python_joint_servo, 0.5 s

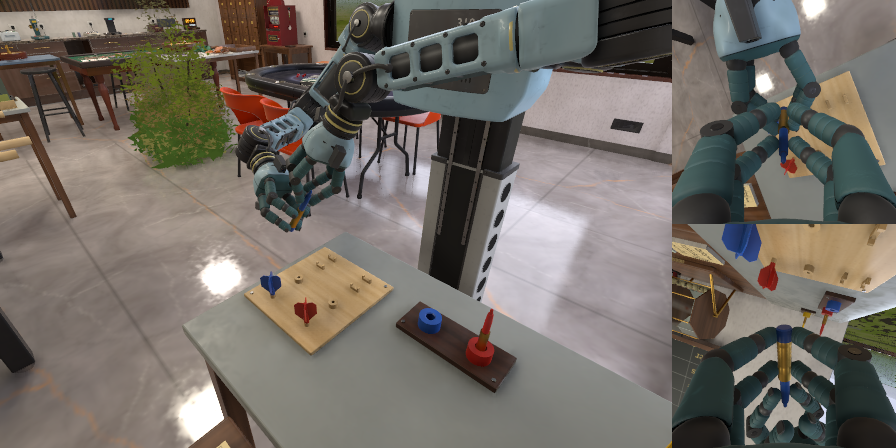R joints 15 36 -28 100 -83 53 6, 488 -62 145, 25 90 -36, -94 14 -30, 8, tips 19 -11 131, 19 12 130, -19 13 130, -19 -11 131. L joints 101 24 -108 105 85 -48 58, 467 -49 200, 23 -41 -88, -85 36 -39, 4, tips 19 10 131, 19 -11 131, -19 -12 132, -19 12 131. Torso joints 746. Base. Camera 828 403 487, -59 -61 -53, -71 70 -2
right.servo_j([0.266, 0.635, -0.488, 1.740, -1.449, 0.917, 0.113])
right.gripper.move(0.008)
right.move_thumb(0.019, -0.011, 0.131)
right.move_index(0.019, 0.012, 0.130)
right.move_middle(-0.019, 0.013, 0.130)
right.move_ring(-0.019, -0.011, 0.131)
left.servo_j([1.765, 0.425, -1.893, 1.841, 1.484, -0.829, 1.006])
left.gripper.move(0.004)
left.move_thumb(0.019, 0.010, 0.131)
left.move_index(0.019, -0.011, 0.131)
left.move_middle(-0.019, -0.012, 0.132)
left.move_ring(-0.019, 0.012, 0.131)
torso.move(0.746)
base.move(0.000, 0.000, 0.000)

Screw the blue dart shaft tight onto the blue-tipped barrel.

right.servo_j([0.267, 0.635, -0.489, 1.741, -1.450, 0.917, 0.115])
right.gripper.move(0.000)
right.move_thumb(0.019, 0.003, 0.125)
right.move_index(0.019, -0.012, 0.117)
right.move_middle(-0.019, -0.012, 0.116)
right.move_ring(-0.019, 0.013, 0.117)
left.servo_j([1.764, 0.454, -1.908, 1.877, 1.469, -0.805, 0.550])
left.gripper.move(0.003)
left.move_thumb(0.019, 0.009, 0.131)
left.move_index(0.019, -0.010, 0.131)
left.move_middle(-0.019, -0.008, 0.131)
left.move_ring(-0.019, 0.009, 0.131)
